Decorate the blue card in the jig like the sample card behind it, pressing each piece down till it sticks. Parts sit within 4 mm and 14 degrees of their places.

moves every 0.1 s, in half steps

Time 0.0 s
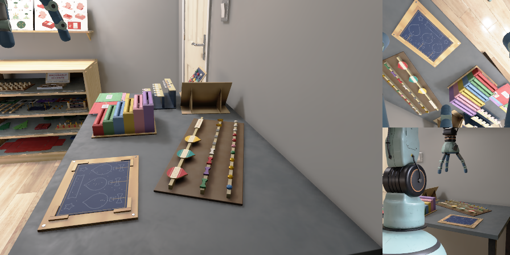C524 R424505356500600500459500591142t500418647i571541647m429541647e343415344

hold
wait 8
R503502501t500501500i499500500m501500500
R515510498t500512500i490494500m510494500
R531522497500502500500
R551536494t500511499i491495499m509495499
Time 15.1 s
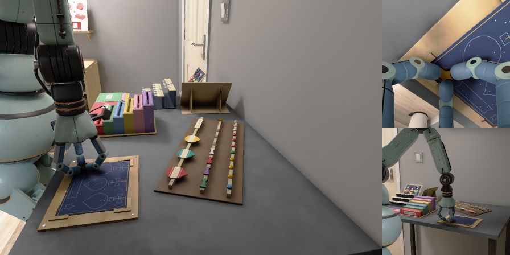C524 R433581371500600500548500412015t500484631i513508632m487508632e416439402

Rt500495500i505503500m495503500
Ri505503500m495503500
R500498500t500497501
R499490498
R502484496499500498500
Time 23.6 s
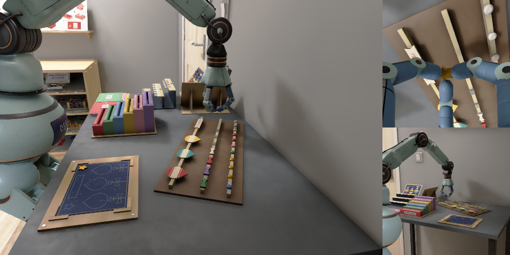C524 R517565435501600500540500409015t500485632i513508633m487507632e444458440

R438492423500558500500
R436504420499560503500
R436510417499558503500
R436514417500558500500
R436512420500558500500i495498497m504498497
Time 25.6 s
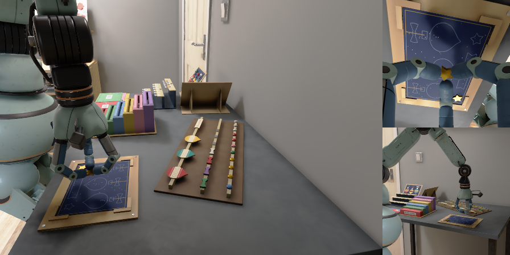C524 R445569348501600500402501521015t500485632i513508633m487507632e415441397

R451520441498544501500i495498497
R466518457498532501500i494498496
R478512472498522501500t500501500i495498497m504499498
R489506486
R495502496500504500500
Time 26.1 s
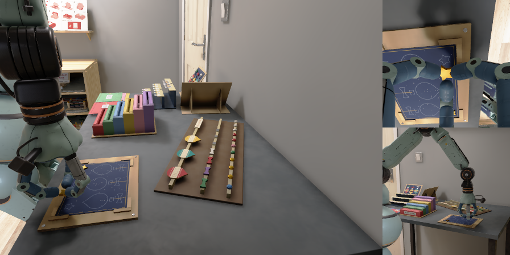C524 R438573339501600500409501542015t500484633i513508632m487508632e413445390

Ri497498498
hold
R501504502500498500500
R503516501500496500500
R502528499501496502500
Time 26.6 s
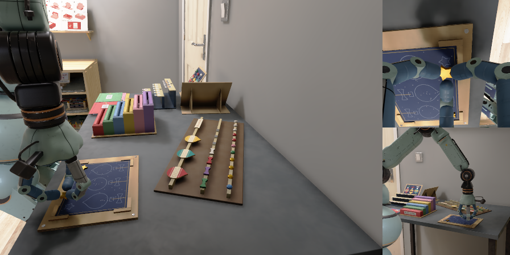C524 R438574339501600500409501541015t500484633i513508632m488508632e413446389

R500532500501496502500
R500528500500496500500
R500520500
R500514500
R500510500
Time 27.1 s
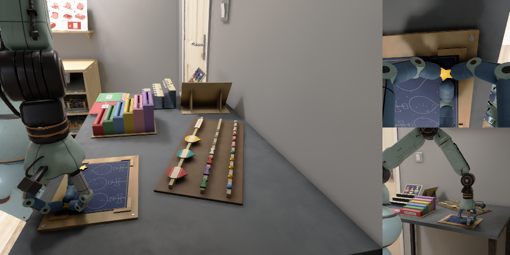C524 R438580339500600500408500539015t500484633i513508632m488508632e415450386

R500508500t500503498m503497497
Rm504497497
Ri495498497m504496497
Rm505496497
hold
Ri496498498m504497498
R498502501t500501500i499499499m501499499
Rt500499500i501501500m499501500
R500502500t500496500i503502500m497502500
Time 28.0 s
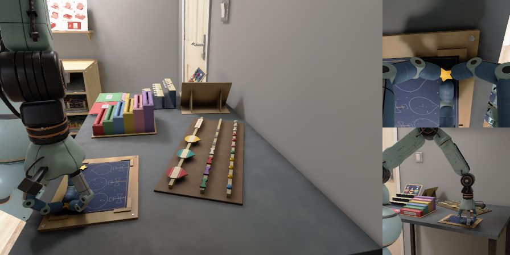C524 R438581339500600500408500539015t500484632i513508632m487508632e415450386

R500500500t500494500i505503500m495503500
Rt500496500
R500496500
R500490500i502501501
R504486502m499500500
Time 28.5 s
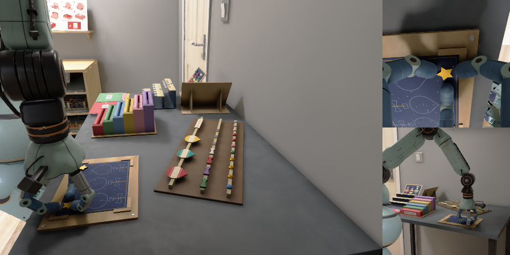C524 R438580339500600500408500539026t500479632i518511632m482511632e415449387

R517486513504500495500t500499501
R531490519506500491500i501500500
R525498513506500491500m499500500
R510506505506500491500
R500512500
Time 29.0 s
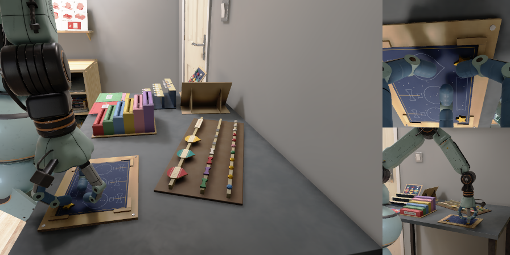C524 R443578342506600504408504539027t500478632i519511632m481511632e415449387

R497516499
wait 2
Ri501501502
hold
Ri502501503
R501498502
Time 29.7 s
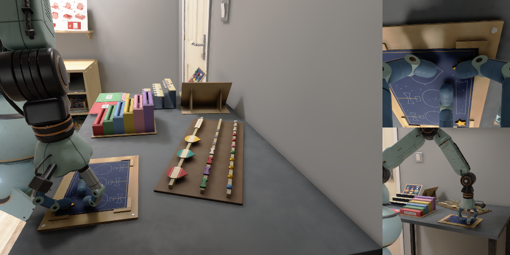C524 R443580342507600505408505539027t500478632i518510631m481511632e415450387

R501492502i502502503
R500482500
R501472502500498500500i500501500
R508460514500490500500i499499499
R519452531500480500500
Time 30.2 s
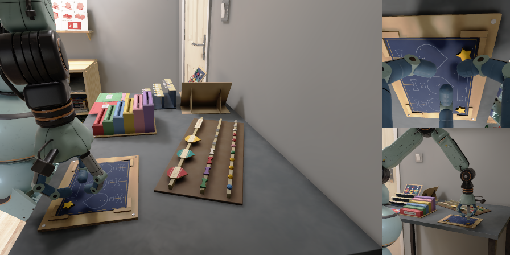C524 R444573344507600505406505535028t500478633i519511633m481511632e414446390

R533450553502468499500
R544450567501460497500
R552460579499456498500
R554474586499454498500
R555488588502456499500
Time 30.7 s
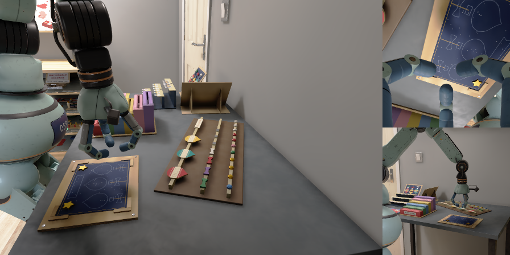C524 R457562364506600507400506496028t500478633i519511633m481511632e415438404

R557496587502456496500
R555502588502456496500
R556504590501456497500
R558506589501456497500
R557508587502456496500
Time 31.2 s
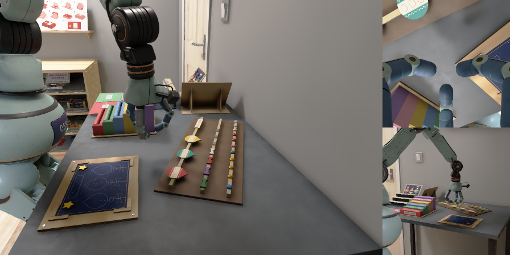C524 R473563388504599509410508456028t500478633i519511633m481511632e421437415

R554508586502458496500
R555506588501458494500
R556506590501456494500
R555508588501456494500
R555508588503456493500
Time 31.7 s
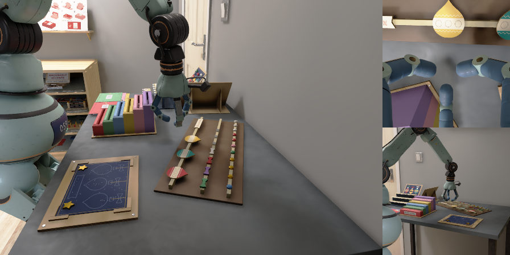C524 R488565412504599512436511424028t500478633i519511633m481511632e428441425

R555508588504458495500
R556508590502458496500
R554508586501458494500
R549506578503462493500
R542506568503468493500
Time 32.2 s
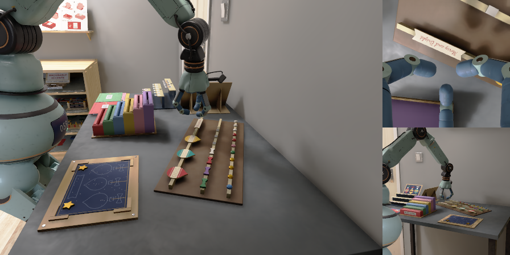C524 R502567435503599515469515406028t500478633i519511633m481511632e436447434

R532504551502476496500
R521502534501484497500
R512502516501492497500
hold
hold
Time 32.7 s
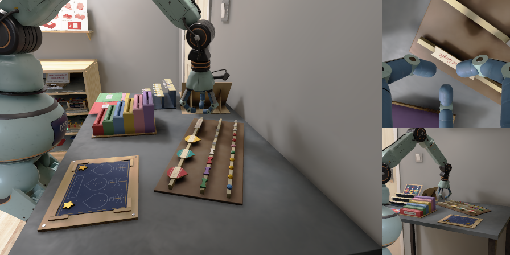C524 R506568441503599515480516403028t500478633i519511633m481511632e439451438

hold
hold
R500520500
R498540501
R498542501
R500532500
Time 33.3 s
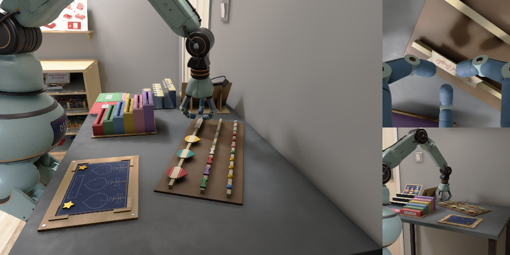C524 R506573441503599516479516403028t500478633i519511633m481511632e441454438

R500522500
R500516500
R500510500
R500508500
R500506500
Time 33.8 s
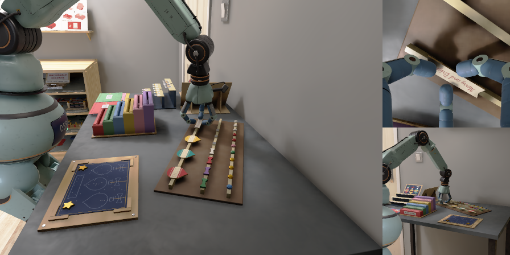C524 R506578441503599515479516403028t500478633i519511633m481511632e443456438

hold
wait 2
Rt500505500i495497500m504498500
hold
Rm504498500
Rt500503500i497498499m504498500
